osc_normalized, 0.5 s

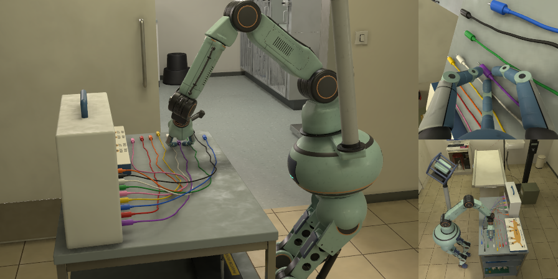R 471 -16 17, 11 -69 -72, -12 71 -69, 20, tips 0 -20 147, 16 7 146, -16 7 145. Base. Camera 330 1868 621, 2 -95 -30, -100 -1 -1

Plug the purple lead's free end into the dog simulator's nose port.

[0.000, 0.000, 0.000, 0.000, 0.000, 0.000, 1.00, 0.000, 0.000, 0.000, -0.106, -0.046, -0.026, 0.101, -0.044, -0.024, 0.000, 0.000, 0.000]
